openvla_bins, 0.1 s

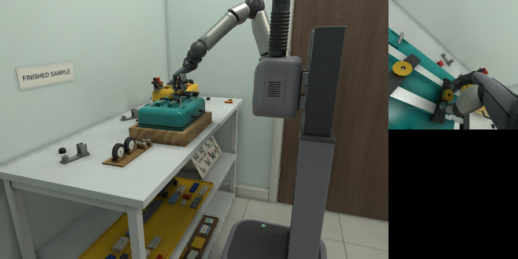R -63 -177 1277, 2 95 31, -79 -17 59, 33, tips 13 17 105, 19 63 105, 5 62 105, -9 34 55. Base. Camera 1153, -1 -95 -31

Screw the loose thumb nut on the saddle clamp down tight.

128 128 128 127 92 116 105 128 128 128 128 128 128 128 128 128 128 128 128 128 128 128
